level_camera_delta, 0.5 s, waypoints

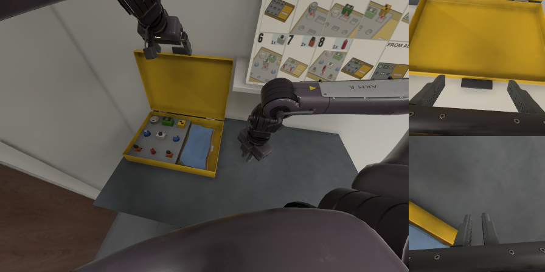R 169 480 267, -1 100 0, 51 0 -86, 15. L -108 190 527, 14 74 65, -98 0 21, 104. Base. Head -15 52. Camera 600, 0 79 61, 100 0 0

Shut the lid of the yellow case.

R500500500 L508486543504499499500 B500500500 E501500
